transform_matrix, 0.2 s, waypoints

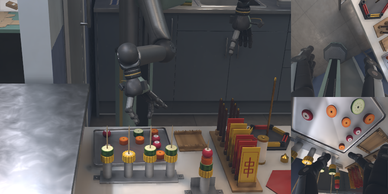R 380 -631 141, 34 -6 -94, 17 99 0, 45, tips 0 -32 144, 23 102 130, 0 30 146, -23 99 133. L 481 -61 280, 0 0 -100, 0 -100 0, 126, tips 0 76 145, 23 -74 147, 0 -74 147, -23 -74 147. Base. Camera 1195 -1807 855, -52 75 -41, 82 57 2
right matrix: -0.925 0.170 0.341 0.380 0.159 0.985 -0.060 -0.631 -0.346 -0.001 -0.938 0.141; gripper: 0.045; thumb: 0.000 -0.032 0.144; index: 0.023 0.102 0.130; middle: 0.000 0.030 0.146; ring: -0.023 0.099 0.133
left matrix: 1.000 0.000 -0.002 0.481 0.000 -1.000 0.001 -0.061 -0.002 -0.001 -1.000 0.280; gripper: 0.126; thumb: 0.000 0.076 0.145; index: 0.023 -0.074 0.147; middle: 0.000 -0.074 0.147; ring: -0.023 -0.074 0.147
base: 0.000 0.000 0.000

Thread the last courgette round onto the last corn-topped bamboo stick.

right matrix: -0.932 0.170 0.321 0.340 0.161 0.985 -0.054 -0.588 -0.325 0.001 -0.946 0.118; thumb: 0.000 -0.033 0.144; index: 0.023 0.103 0.129; ring: -0.023 0.102 0.129
left matrix: 1.000 0.000 -0.001 0.481 0.000 -1.000 0.000 -0.061 -0.001 0.000 -1.000 0.280
